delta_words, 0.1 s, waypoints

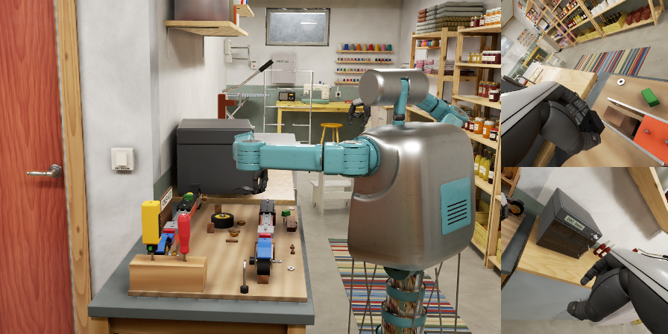R 443 277 2170, -15 98 10, -83 -18 53, 21, tips 15 22 125, 15 72 126, 6 44 74. L 38 506 1960, -4 100 2, -44 0 -90, 29, tips 16 -24 124, 23 -69 125, 6 -69 125. Base. Camera 1495, 0 21 98, 100 -1 0

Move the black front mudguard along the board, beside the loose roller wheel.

R right 0 open 1t500500500i500500499m500500500 L left 43 down 16 near 85 cw 24 close 15t504462484i498520493m499519492 B500500500
